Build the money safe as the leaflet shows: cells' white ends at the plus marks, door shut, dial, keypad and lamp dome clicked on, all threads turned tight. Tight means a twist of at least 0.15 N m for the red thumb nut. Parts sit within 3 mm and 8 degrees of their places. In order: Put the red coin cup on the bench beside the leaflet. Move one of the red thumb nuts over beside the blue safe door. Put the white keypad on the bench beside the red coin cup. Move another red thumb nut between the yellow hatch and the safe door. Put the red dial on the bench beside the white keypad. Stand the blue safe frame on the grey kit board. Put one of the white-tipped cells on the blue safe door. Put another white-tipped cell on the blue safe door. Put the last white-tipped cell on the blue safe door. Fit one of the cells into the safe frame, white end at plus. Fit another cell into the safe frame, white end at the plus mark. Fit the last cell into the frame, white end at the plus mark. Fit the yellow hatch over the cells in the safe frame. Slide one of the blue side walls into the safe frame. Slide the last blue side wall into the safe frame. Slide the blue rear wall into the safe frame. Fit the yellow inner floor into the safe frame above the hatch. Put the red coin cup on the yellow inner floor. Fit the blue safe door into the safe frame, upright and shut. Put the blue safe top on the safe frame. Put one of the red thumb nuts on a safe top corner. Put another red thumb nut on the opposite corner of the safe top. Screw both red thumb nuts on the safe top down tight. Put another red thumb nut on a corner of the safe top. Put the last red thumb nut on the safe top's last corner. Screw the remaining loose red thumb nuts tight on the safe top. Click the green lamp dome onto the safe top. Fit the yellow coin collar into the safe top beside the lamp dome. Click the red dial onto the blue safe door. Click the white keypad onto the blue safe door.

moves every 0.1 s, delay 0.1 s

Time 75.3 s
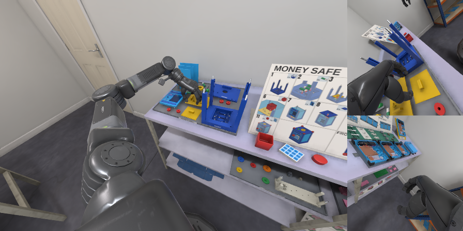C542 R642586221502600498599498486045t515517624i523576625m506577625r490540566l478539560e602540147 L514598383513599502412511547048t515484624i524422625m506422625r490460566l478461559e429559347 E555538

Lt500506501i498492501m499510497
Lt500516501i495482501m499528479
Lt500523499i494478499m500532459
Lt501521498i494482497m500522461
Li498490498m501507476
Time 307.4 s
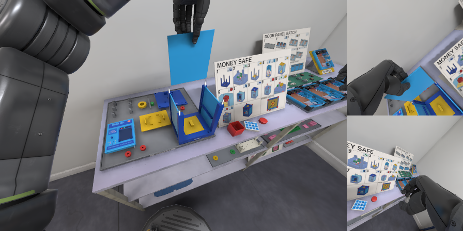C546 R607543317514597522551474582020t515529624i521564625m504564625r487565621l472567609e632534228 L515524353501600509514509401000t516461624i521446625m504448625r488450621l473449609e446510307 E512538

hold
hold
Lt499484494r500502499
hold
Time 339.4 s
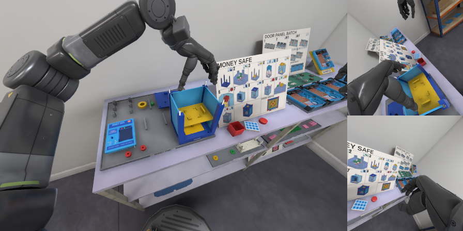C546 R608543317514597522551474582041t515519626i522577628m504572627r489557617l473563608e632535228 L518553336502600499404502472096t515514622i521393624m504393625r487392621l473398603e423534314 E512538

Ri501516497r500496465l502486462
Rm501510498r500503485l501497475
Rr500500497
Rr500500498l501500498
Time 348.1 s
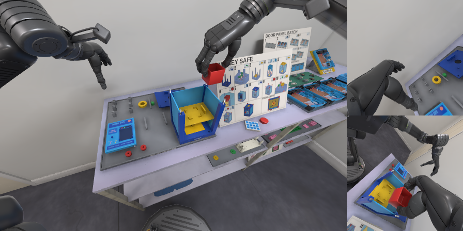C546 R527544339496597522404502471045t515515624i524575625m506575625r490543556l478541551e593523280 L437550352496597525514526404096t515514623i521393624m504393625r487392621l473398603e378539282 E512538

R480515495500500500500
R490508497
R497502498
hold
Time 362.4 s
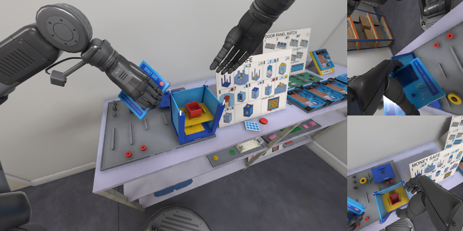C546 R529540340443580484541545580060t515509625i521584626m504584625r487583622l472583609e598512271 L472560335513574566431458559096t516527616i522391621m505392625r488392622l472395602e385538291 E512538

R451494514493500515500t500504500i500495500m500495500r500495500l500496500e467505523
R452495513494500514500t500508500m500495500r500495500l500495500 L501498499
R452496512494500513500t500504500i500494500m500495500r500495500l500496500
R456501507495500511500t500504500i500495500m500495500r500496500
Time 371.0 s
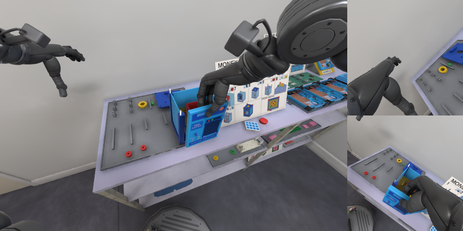C546 R523560310485597483454509588009t516534625i521558625m504557625r488556622l473555609e612526267 L417547341498597526505526404096t515533609i521373609m504372611r488372607l470377586e367547262 E512538

R502518512503498499500
R498511513
R498505509
R499502504
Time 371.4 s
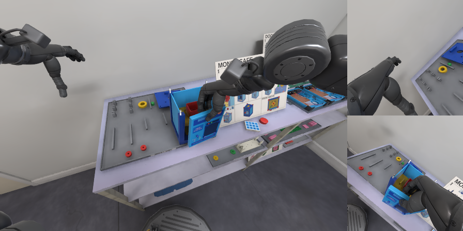C546 R523568315487598486452506587009t516534625i521558625m504557625r488556622l473555609e613531268 L417547341498597526505526403096t515533609i521373609m504372611r488372607l470377586e367547262 E512538

hold
R501499499
L501498499
hold
hold
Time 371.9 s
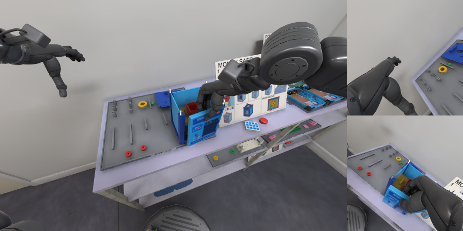C546 R523568315487598486452506587009t516534625i521558625m504557625r488556622l473555609e613532268 L417547341498597526505526403096t515533609i521373609m504372611r488372607l470377586e367547262 E512538

hold
R499500503501500500500
R498501508502499500500
R497501511502499500500
R498501511502499500500
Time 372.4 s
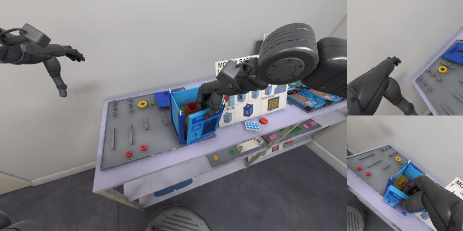C546 R523569317487598487451505587009t516534625i521558625m504557625r488556622l473555609e612532269 L417547341498597526505526403096t515533609i521373609m504372611r488372607l470377586e367547262 E512538

R499500507502499500500t499523491
R500499503
R500498500
hold
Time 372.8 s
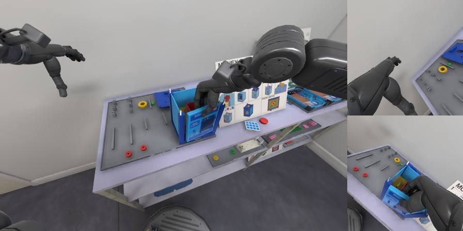C546 R522569321487599489450503587009t516534625i521558625m504557625r488556622l473555609e611533270 L417547341498597526505526403096t515533609i521373609m504372611r488372607l470377586e367547262 E512538

hold
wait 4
R501499499501500500500
hold
R500499499501501501500
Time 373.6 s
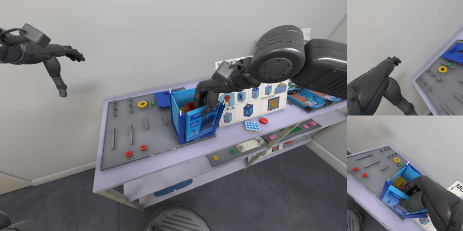C546 R522569321487599490450503587009t516534625i521558625m504557625r488556622l473555609e611533270 L417547341498597526505526403096t515533609i521373609m504372611r488372607l470377586e367547262 E512538

hold
hold
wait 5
R502499499500499500500
hold
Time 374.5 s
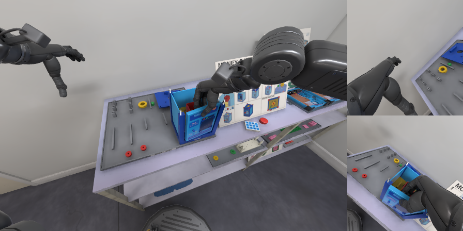C546 R522569321487599490451502587009t516534625i521558625m504557625r488556622l473555609e611533270 L417547341498597526505526403096t515533609i521373609m504372611r488372607l470377586e367547262 E512538

hold
hold
Rt498523491
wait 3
R500499499
R500500499
R500502499
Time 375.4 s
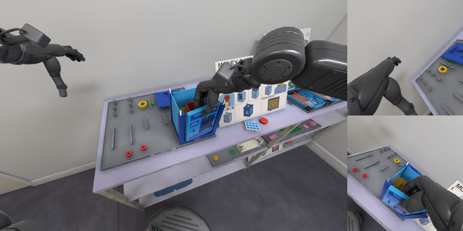C546 R522570321487599490450502587009t516534625i521558625m504557625r488556622l473555609e611533270 L417547341498597526505526403096t515533609i521373609m504372611r488372607l470377586e367547262 E512538

R501502498
R501501498
R502500499
R501500499
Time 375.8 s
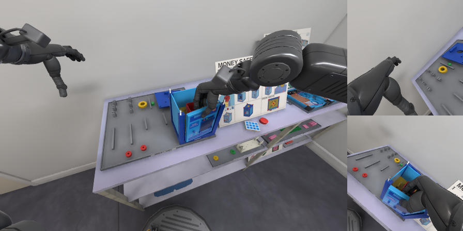C546 R522571321487599490450502587009t516534625i521558625m504557625r488556622l473555609e611534270 L417547341498597526505526403096t515533609i521373609m504372611r488372607l470377586e367547262 E512538

hold
R500499499
R500499498
hold
R501500499
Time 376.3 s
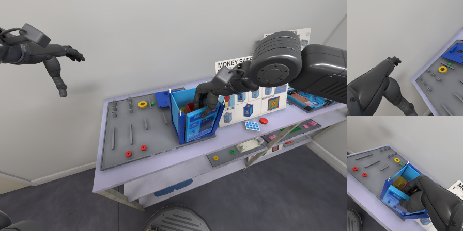C546 R522571321487599490450502587009t516534625i521558625m504557625r488556622l473555609e611534270 L417547341498597526505526403096t515533609i521373609m504372611r488372607l470377586e367547262 E512538

R501501500
R501501499
R501500499
hold
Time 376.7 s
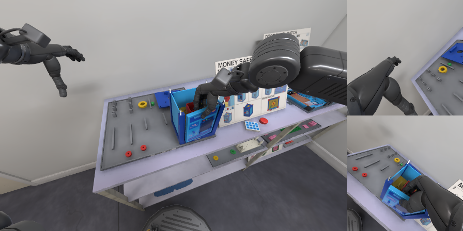C546 R522572321487599490450502587009t516534625i521558625m504557625r488556622l473555609e611534270 L417547341498597526505526403096t515533609i521373609m504372611r488372607l470377586e367547262 E512538

hold
hold
R501500499500502500500
R500501500501503500500
R500501501501505500500
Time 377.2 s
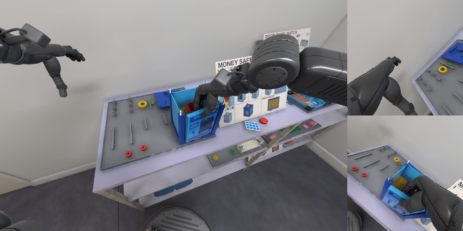C546 R522573321486599491452502588009t516534625i521558625m504557625r488556622l473555609e611534270 L417547341498597526505526403096t515533609i521373609m504372611r488372607l470377586e367547262 E512538

R499500502500507500500
R499499503500509500500
R499499503500509500500e496493502
hold
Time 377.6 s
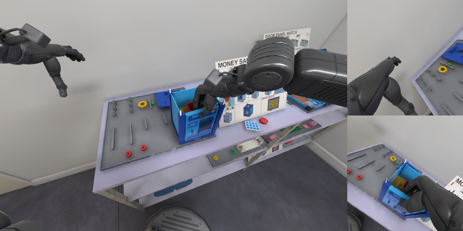C546 R521573322486599492460502592009t516534625i521558625m504557625r488556622l473555609e610533271 L417547341498597526505526403096t515533609i521373609m504372611r488372607l470377586e367547262 E512538

R501500500
hold
Rt498517494i499491497m500495498r500498499
Rt499506498i500497499m500498499r500499500
Rt500499500i500501500m500501500r500501500l500501500
Rt500499500i500501500l500502500
Rt500499500i500502500m500502500r500502500l500503500
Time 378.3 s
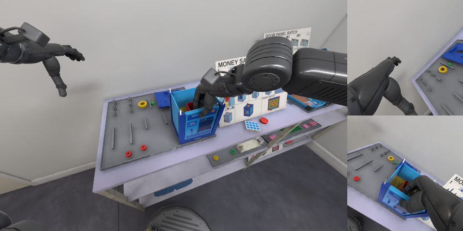C546 R521573323485599492463502593012t516532625i521559626m504558625r488557622l473555609e610532271 L417547341498597526505526403096t515533609i521373609m504372611r488372607l470377586e367547262 E512538

Rt500498500i500502500m500503500r500503500l500503500
Rt500495500i500506500m500506500r500508500l500507500
Rt499492500i500509500m500509500r500509500l500509501
Ri500507500r500509500l500510501
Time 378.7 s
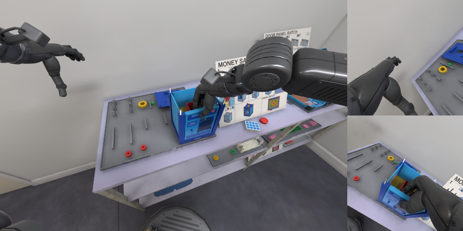C546 R521573323485599492463502593017t516530625i521562626m504562625r488561622l473560609e610532271 L417547341498597526505526403096t515533609i521373609m504372611r488372607l470377586e367547262 E512538

Rl499509500
Rt500499499m500502500
hold
hold
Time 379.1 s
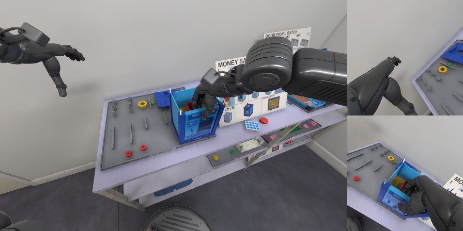C546 R521573323486599492463502593030t515524625i521569626m504569625r488569622l472571609e610532271 L417547341498597526505526403096t515533609i521373609m504372611r488372607l470377586e367547262 E512538

hold
R501498499
R501489499
R501479498
R500469498
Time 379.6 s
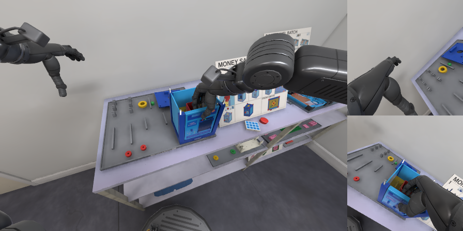C546 R521571323486599492463502593031t515524624i521569626m504569625r488570622l472572609e610532271 L417547341498597526505526403096t515533609i521373609m504372611r488372607l470377586e367547262 E512538

R500466498
R500466499e494481497
R501471499e495484497
R501478499
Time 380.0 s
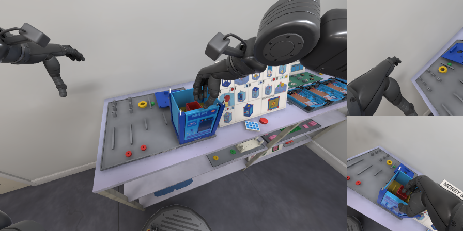C546 R521559323486599492463502593031t515524624i521569626m504569625r488570622l472572609e608527270 L417547341498597526505526403096t515533609i521373609m504372611r488372607l470377586e367547262 E512538

R501489498
R501495499
hold
hold
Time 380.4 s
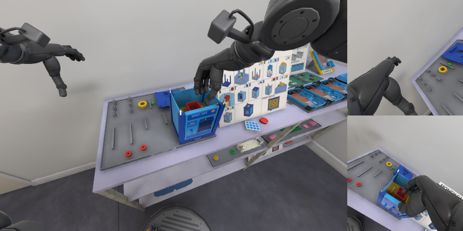C546 R521554323486599492463502593031t515524624i521569626m504569625r488570622l472572609e607523270 L417547341498597526505526403096t515533609i521373609m504372611r488372607l470377586e367547262 E512538

hold
Lt500500501i500501502
Lt500496505i501506506m500503503r499508504l500502502
Lt502490509i502511510m501510508r499541508l500518514
Lt502484511i502517512m502515511r501578485l505559516
Lt502483509i502513508m502517510r502573463l509578487
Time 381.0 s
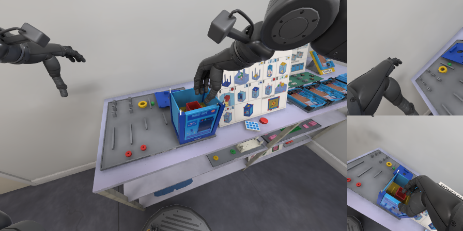C546 R521554323486599492463502593031t515524624i521569626m504569625r488570622l472572609e607523270 L417547341498597526505526403096t515529614i522378615m504376614r487386613l470382591e367547262 E512538

Li501511506m501512507r501542453l508560460
Lr501512471l504526461
Lt499498501l501503480
Lt498500500r501501497
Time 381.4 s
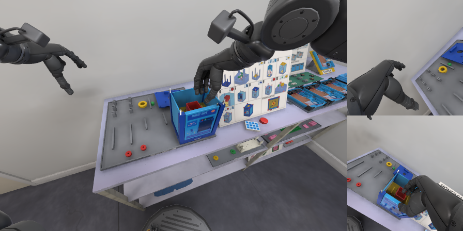C546 R521554323486599492463502593031t515524624i521569626m504569625r488570622l472572609e607523270 L417547341498597526505526403096t517512623i524394624m506393625r489459570l479461566e367547262 E512538

Lr500500498l500499497
hold
hold
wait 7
R526497496503508498500 L512506509499499500500t500497501i500503501m500504500
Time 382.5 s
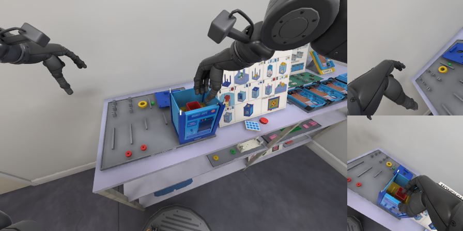C546 R521554323486599492463502593031t515524624i521569626m504569625r488570622l472572609e607523270 L417547341498597526505526403096t515512623i524394624m506393625r490460566l478461560e367547262 E512538

R551495494505516497500 L524513519498498499500t500494502i500506502m500503500e509489520
R568494493506521496500 L532518525497497499500i500505501m500505500e513485528
R570496493506521496500 L533517525498497499500t500494501i500504501m500501500
R568496493506521495500 L531519525497497500500t500487502i500506501m500505500r500500498l501500498
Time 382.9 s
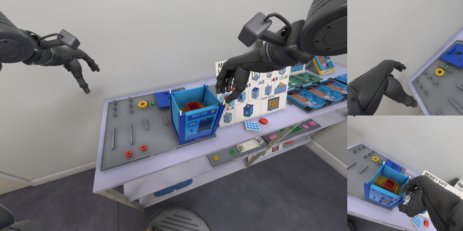C546 R540553322489599501483497599031t515524624i521569626m504569625r488570622l472572609e616524260 L426552349498597523508523403093t515507625i524400625m506398625r490460566l478461560e370544269 E512538

R565495494506521495500 L530519525497497499500t499497500i500504500r501500500l501500500
R566495494506521495500e521507462 L530518526497497499500t499498499m500505500r500500501
R567495494506521495500 L530518526498497499500i500502499m500505500
R567495493506521495500 L531518525498497500500t500498499i500504500m500505500
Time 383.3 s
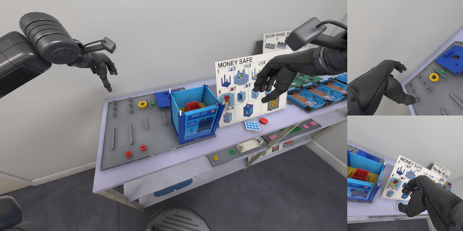C546 R566552320496599512511489599031t515524624i521569626m504569625r488570622l472572609e626528245 L437560359498598518512518402082t515501625i524405626m506402625r490460566l479461560e377540281 E512538

R567495493506521495500 L531518525498497500500t500496500i500505500m500505500
R566496494506520496500 L531518525498497499500t500495500i500505500m500505500
R564496494506520496500e509513473 L530518526497497499500t500495500i500504500m500505500
R555497495505517496500e507509478 L530518526497497499500t500495500i500505500m500505500e530496528
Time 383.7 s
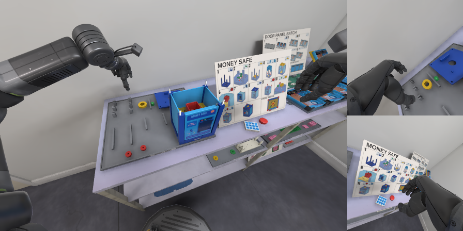C546 R592551318506598519536480591031t515524624i521569626m504569625r488570622l472572609e631533233 L449568369498599514516515402072t515496624i524410625m506409625r490460566l479461560e387539294 E512538

R543496496504514496500 L530518526498497499500t500495500i500505500m500505500
R526497497502509497500 L529517525498497499500t500495500i500505500m500505500
R513498498501505499500 L529519525498497499500t500496500i500505500m500505500
R504498499 L529518526498497499500t500496500i500505500m500505500
